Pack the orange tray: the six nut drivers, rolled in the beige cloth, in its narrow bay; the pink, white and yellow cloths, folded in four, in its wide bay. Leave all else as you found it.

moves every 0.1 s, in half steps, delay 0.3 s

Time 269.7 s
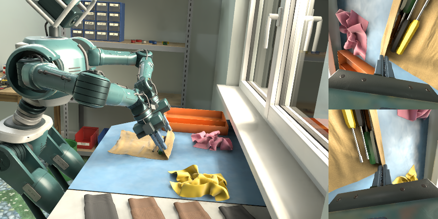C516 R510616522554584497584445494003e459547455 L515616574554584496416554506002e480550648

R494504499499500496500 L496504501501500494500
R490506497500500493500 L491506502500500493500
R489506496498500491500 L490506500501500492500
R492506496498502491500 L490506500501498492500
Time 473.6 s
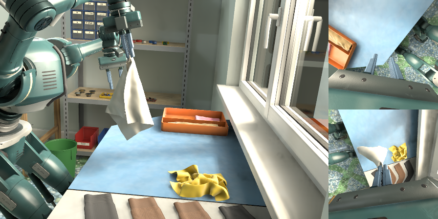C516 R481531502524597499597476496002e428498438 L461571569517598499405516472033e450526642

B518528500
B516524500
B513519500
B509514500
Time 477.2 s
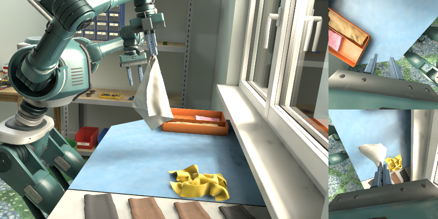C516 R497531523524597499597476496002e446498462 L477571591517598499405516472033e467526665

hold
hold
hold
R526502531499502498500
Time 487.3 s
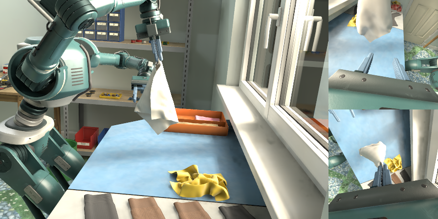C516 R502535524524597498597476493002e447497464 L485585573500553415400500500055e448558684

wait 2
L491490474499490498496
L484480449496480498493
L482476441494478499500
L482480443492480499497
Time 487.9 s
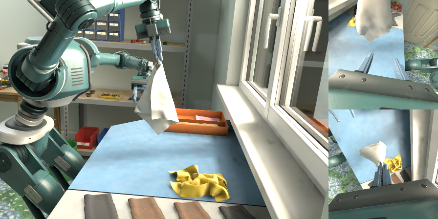C516 R502535524524597498597476493002e447497464 L485585573500553415400500500055e448558684

L484482447492480499500
L487484450492482499500
L491486452492484499500
L492488453493486500497
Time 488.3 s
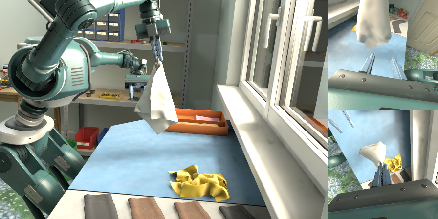C516 R502535524524597498597476493002e447497464 L482581562512550414401501487045e455556680

L493490455494488499500e542524456
L496492458494490499500e536524455
L498498464
L504506469
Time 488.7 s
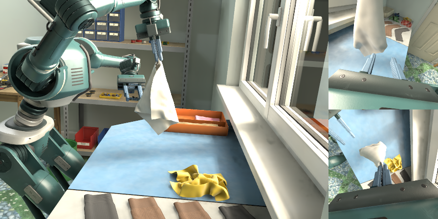C516 R502535524524597498597476493002e447497464 L478578551523545414403501475042e464562672

L508510471
L508512474
L510516477
L511518479
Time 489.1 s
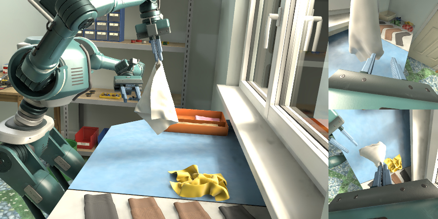C516 R502535524524597498597476493002e447497464 L477577542527542414405500470042e471566662

L508512487
hold
hold
hold
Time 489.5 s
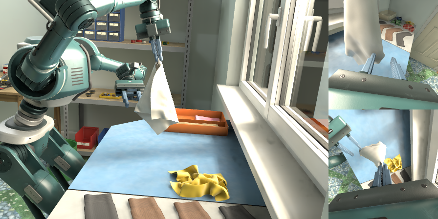C516 R502536524524597498597476493002e447497464 L480580536527543414405500470042e473569657

hold
hold
hold
hold
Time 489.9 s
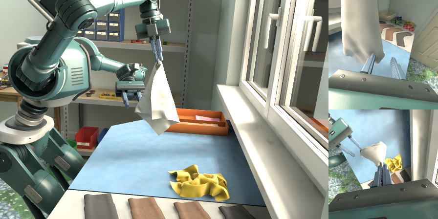C516 R502535524524597498597476493002e447497464 L480581536527542414405500470042e474570656

hold
hold
hold
hold
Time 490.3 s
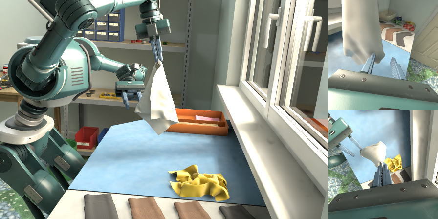C516 R502536524524597498597476493002e447497464 L480581536527542414405500470042e473570656

hold
hold
hold
hold
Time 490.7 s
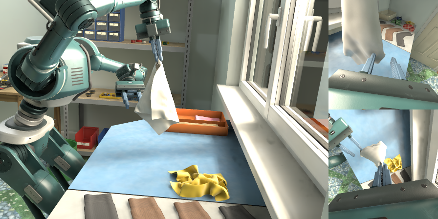C516 R502535524524597498597476493002e447497464 L480581536527542414405500470042e473570656

hold
L504500489
L507500477
L507502470
L507504470
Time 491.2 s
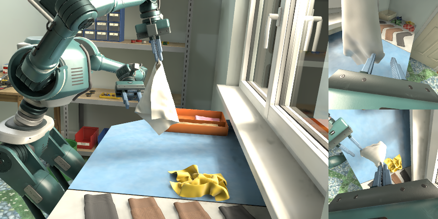C516 R502535524524597498597476493002e447497464 L480581536528542414405500470042e473570656

L508506474
L507508477
L503506485
hold
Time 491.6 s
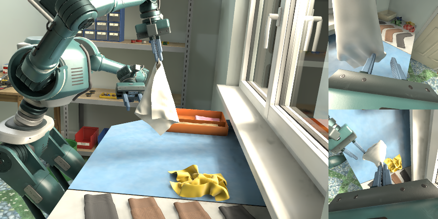C516 R502535524524597498597476493002e447497464 L482581530527542414405500470042e476571650

hold
L500500500500500500488
hold
hold
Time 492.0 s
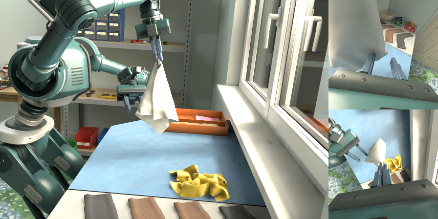C516 R502535524524597498597476493002e447497464 L483582526528542414405500470042e478572647

hold
L500500500500500500483
hold
hold
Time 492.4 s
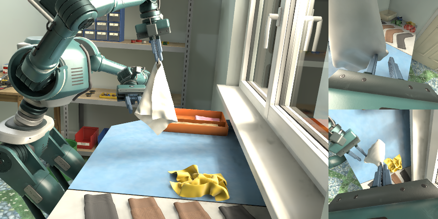C516 R502536524524597498597476493002e447497464 L483582526528543414405500470030e478572647

hold
L498500501500500500487
hold
hold
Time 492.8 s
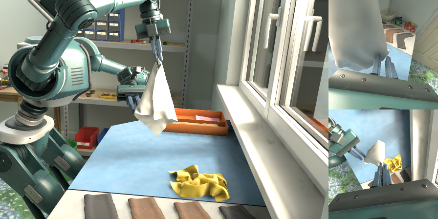C516 R502535524524597498597476493002e447497464 L483582526528543414405500470013e478572647

hold
hold
hold
hold
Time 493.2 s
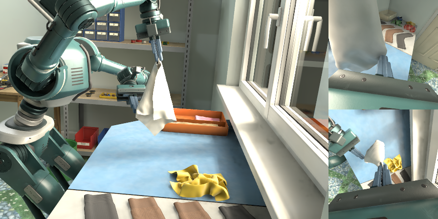C516 R502535524524597498597476493002e447497464 L483582527528543414405500470000e477573647

hold
hold
L500498503500500500511
R500500500500502500500 L497494522500502500500
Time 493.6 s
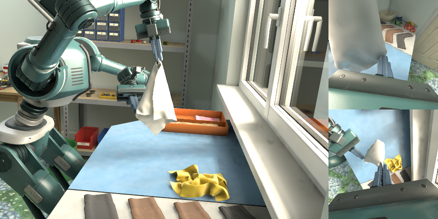C516 R502535524524597498597476493002e447497464 L483582527528543414405500470000e477573647

R500500500500506500500 L494488545500504500520
R498498501500508500500 L493486553500506500500
R498500501500510500500 L493486550500506500511
R500500500500512500500 L495488546500504500500e474466555
